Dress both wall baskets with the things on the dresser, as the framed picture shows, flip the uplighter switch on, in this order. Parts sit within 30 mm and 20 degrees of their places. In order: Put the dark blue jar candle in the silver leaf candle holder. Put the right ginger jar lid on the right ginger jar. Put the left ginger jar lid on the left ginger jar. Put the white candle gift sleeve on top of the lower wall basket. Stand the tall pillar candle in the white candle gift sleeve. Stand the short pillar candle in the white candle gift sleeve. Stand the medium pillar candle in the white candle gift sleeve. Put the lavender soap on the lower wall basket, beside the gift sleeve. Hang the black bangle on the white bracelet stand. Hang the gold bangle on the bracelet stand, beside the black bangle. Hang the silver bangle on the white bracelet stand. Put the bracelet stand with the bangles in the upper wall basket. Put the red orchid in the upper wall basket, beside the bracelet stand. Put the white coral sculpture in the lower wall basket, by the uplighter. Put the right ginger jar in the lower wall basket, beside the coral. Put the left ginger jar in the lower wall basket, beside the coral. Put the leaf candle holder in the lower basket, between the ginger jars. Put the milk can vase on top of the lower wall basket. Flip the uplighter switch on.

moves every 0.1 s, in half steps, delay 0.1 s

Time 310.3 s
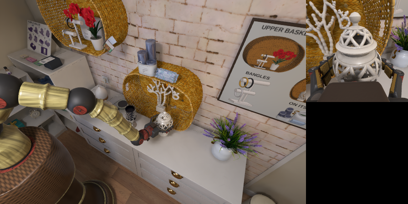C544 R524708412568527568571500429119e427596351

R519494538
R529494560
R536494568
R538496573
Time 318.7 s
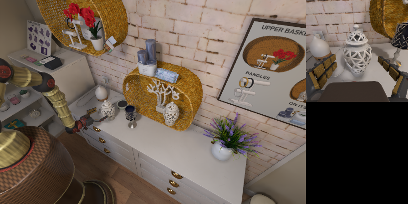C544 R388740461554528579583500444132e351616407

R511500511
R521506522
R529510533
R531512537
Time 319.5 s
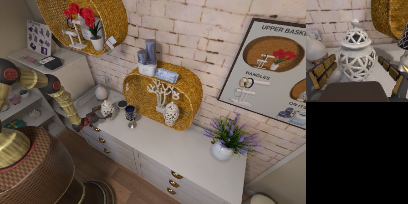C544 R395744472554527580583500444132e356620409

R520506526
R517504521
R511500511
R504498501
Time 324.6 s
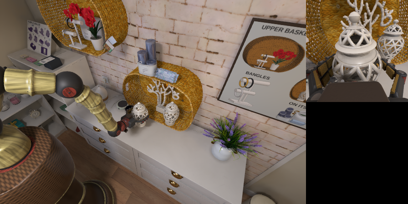C544 R480708435555528579582500442123e413588365

R500492506
hold
hold
hold
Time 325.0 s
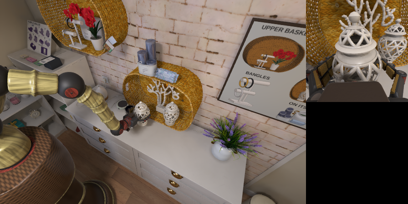C544 R481708437555528579582500443123e414589366

hold
R496494501
hold
hold
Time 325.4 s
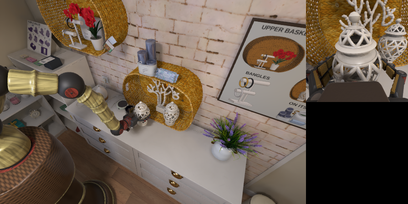C544 R482708437555528579582500443123e414589366

hold
R498494522
R502494546
R508494570
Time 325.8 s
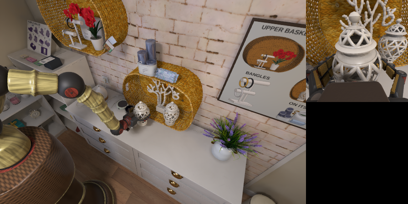C544 R481708438555528579582500443123e413589367

R511494582
R512496586
R511494584
R510494571
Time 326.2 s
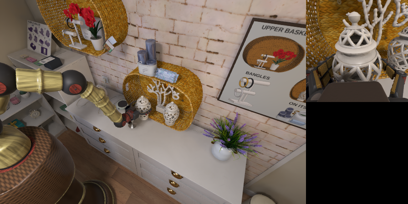C544 R484709455555528579582500443123e411592377

R507494558
R504500540498498499500
R502500530
R500502515
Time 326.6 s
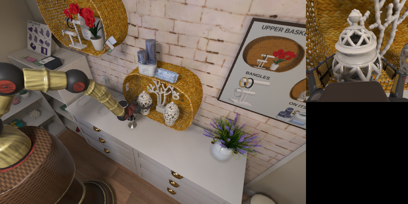C544 R486710468555528579582500443123e410596383

hold
hold
hold
hold
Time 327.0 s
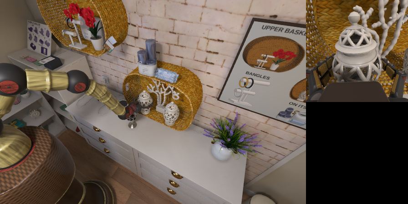C544 R487711470555528579582500443123e410597384

hold
R497492497
hold
hold
hold
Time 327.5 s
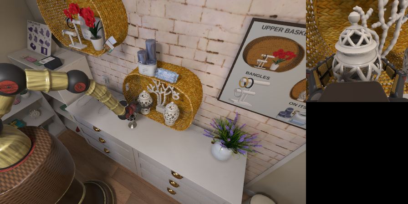C544 R487711470554528579582500443123e410597384

R496494499
R496498499
R496500499
R496500499
R496500499
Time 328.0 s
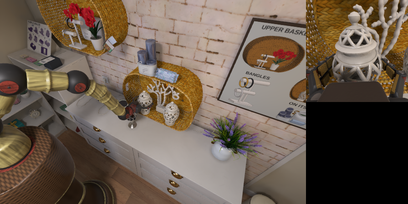C544 R486712470555528579582500443123e410598384

R496500499
R497500497
R496494499
hold
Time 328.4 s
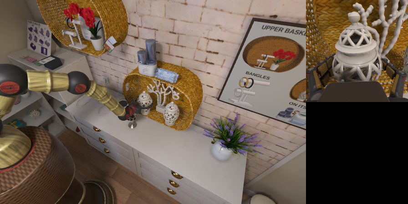C544 R486712470554528579582500443123e410599384

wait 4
R496496499500500500510
hold
hold
hold
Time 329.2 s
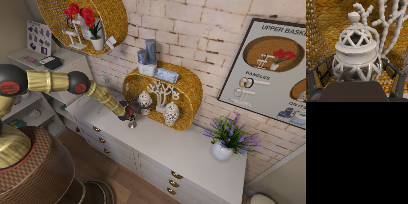C544 R486712470555528579582500443123e410599384

hold
hold
R497496497
hold
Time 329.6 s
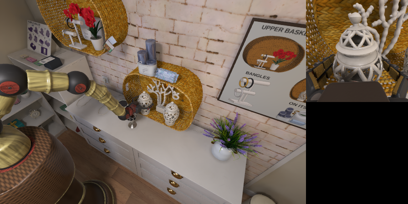C544 R486712470555528579582500443132e410599384

hold
hold
R486492484
R474486466
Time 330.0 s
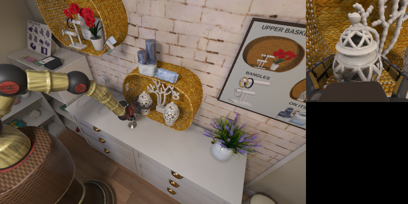C544 R486712470555528579582500443132e410599384

R464480451
R457476443502500501460
R450476439502500501460
R444476439500500500460
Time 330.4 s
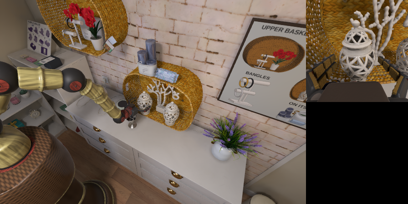C544 R479709459554528579582500443132e409593381

R431474440
R420474437500498500460
R410474434500496500460
R408478434501496498460
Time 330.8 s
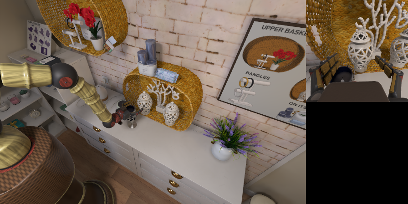C544 R465704446554529579583500444113e405583375

R411490432501496498460
R415508431500496500460
R425534432498494501462
R439558436498492501500
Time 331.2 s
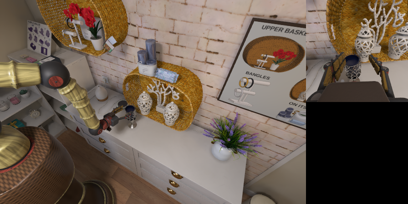C544 R447703432552529580584500446076e401578370

R453582444497492503500
R467594452495492503500
R476600458495492503500
R481602464495492503500
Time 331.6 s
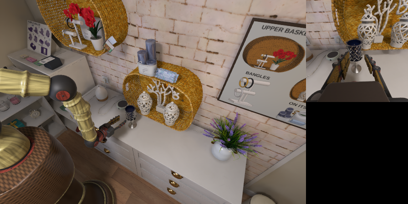C544 R438721422546533582587499451052e406591365

R489600480495490503500
R499594502493490502500
R515580529495490503500
R526564550497492503500
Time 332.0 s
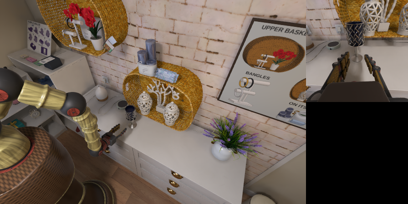C544 R437742419540536584590500457052e411610361

R534544567498494501500
R535526571498494499500
R529510562498494499500
R518502540
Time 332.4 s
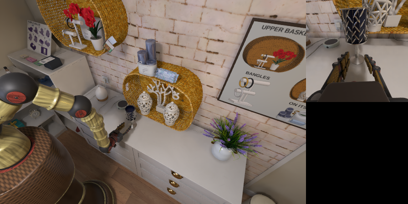C544 R445751433535536586593500462052e412621367

R507496519
hold
hold
R498496499
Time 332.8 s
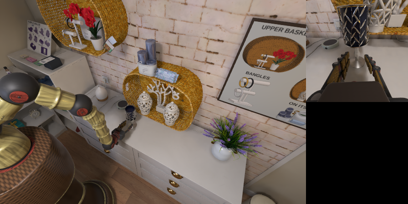C544 R447752437534537586593500463052e411622370

hold
hold
R498498499
R498498499
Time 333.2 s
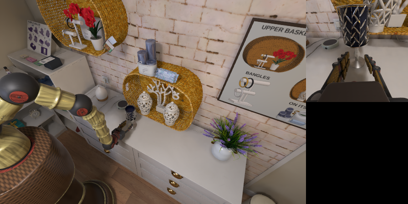C544 R447752437534537586593500463052e411622370

hold
hold
R504504516
R511510530
R514516541
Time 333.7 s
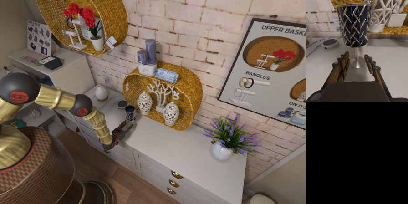C544 R447752438534537586593500463052e411623371

R514516541
R514516541
R513512537
R511510530
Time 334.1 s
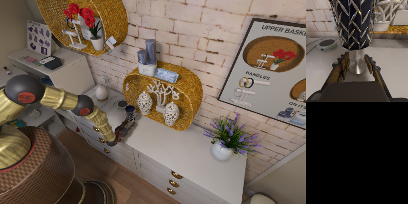C544 R451757447534537586593500463052e410628375

R508506525
R502504515
hold
hold
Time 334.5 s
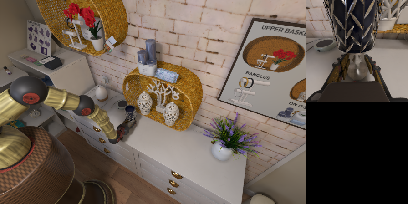C544 R453759452534537586593500463052e409631378

hold
hold
R498496499500500500461
hold
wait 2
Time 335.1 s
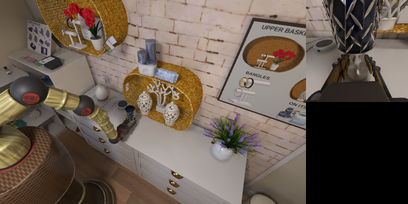C544 R453759452534537586593500463052e409631378

hold
hold
hold
hold
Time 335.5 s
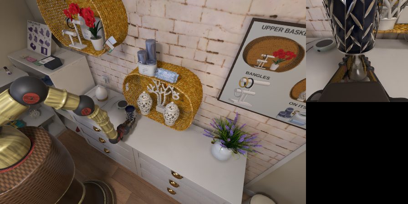C544 R453759452534537586593500463024e409631378

hold
hold
hold
hold
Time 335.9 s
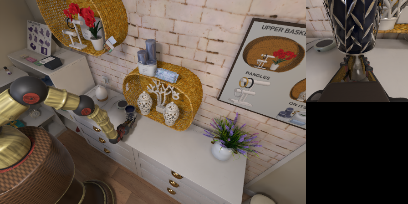C544 R453759452534537586593500463022e409631378

R499474498
R499450498
R502418499
R506402491
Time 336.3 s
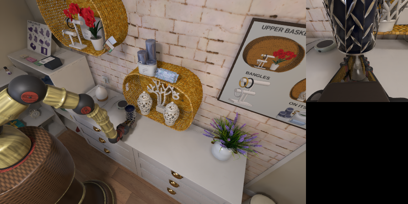C544 R453756452534538586593500463022e409627378

R517404474502502499500
R532416457502504499500
R549430443502508501500
R563436434502510501500
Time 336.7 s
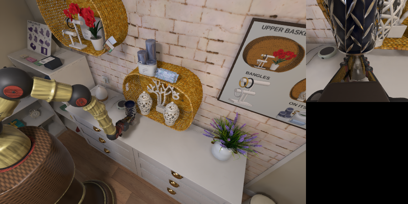C544 R456739447536538585592500461022e412610375

R577444436501510498500
R587448445501508498500
R596452460501508498500
R600456469502508499500
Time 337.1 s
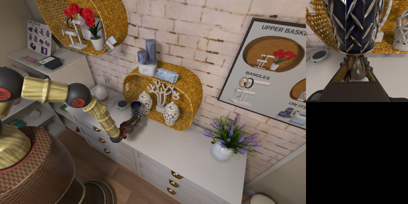C544 R471729434541538583590500456022e417601365

R592462473502508499500
R581466474501506498500
R562472479501504498500
R541476486
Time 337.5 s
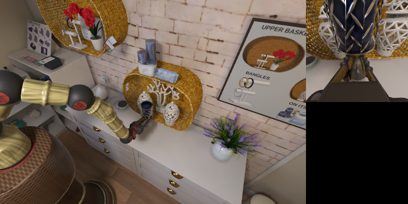C544 R491723429545538581587501452022e423599359

R517486492501502498500
hold
hold
hold
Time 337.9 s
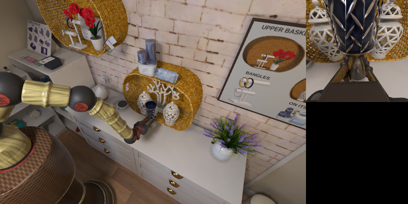C544 R497721427546538581587500451022e424598357

R499492498
hold
R499490496
hold
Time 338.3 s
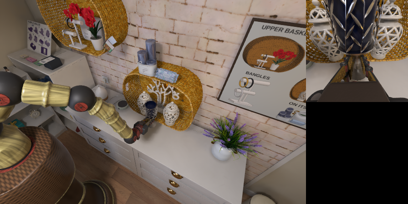C544 R497721427546537581587500450022e424598357

hold
hold
hold
R505494514
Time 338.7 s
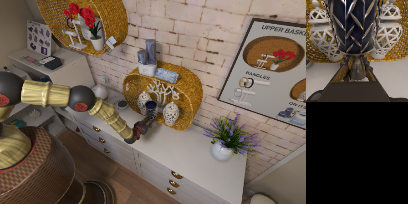C544 R497721427546537581587500450022e424598357

R514494531
R526494550
R531494560
R533494563
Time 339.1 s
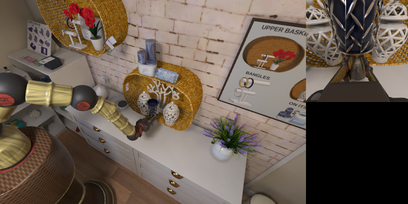C544 R501722435546538581587500451022e425600360

R532494558
R525494546
R519496536
R512498526
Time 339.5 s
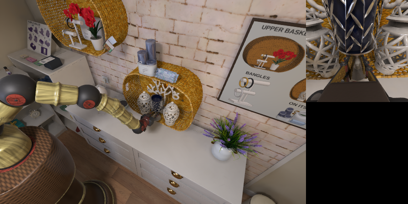C544 R508723447546538581587500451022e426605367

R507500519
R504496509
hold
hold
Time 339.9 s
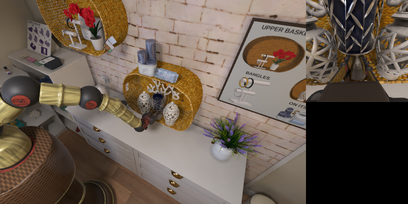C544 R510724450546538581587500451022e426608369

hold
hold
hold
R496492501
hold
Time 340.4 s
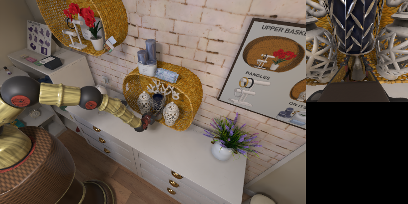C544 R510724450546537581587500450022e426609369

hold
hold
R497494497
R497496497
R497498497
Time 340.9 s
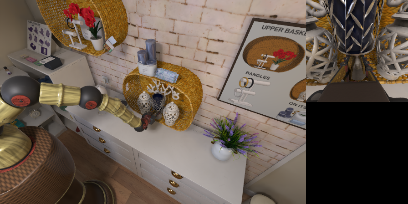C544 R510724451546537581587500450022e426609369

R496498499
R496498499
R496500499
R496500499
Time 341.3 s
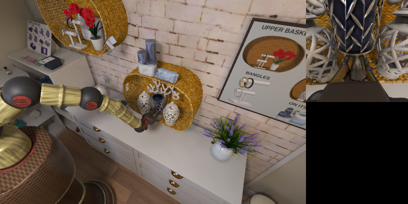C544 R510725451546537581587500450022e426610369

R495500497
R496492499
R494492498
hold
